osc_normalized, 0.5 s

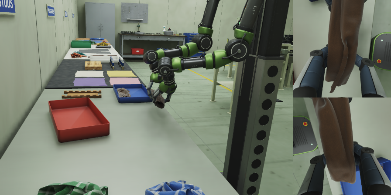R 463 -119 888, 24 26 -94, 97 -9 22, 4, tips 0 -11 146, 12 10 147, -12 9 146. L 464 -14 887, 31 -41 -86, -94 0 -34, 3, tips 0 11 146, 12 -11 147, -12 -9 146. Base. Camera 824 1293 1316, -21 -93 -29, -98 21 4

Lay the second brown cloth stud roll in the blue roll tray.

[0.000, 0.000, 0.000, 0.000, 0.000, 0.000, 1.00, 0.000, 0.000, 0.000, 0.000, 0.000, 0.000, 0.000, 0.000, 0.000, 0.000, -0.001, 0.000, 0.000, 0.000, 0.000, 0.99, 0.000, 0.000, 0.000, 0.000, 0.000, 0.000, 0.000, 0.000, 0.000, 0.022, -0.125, 0.000]
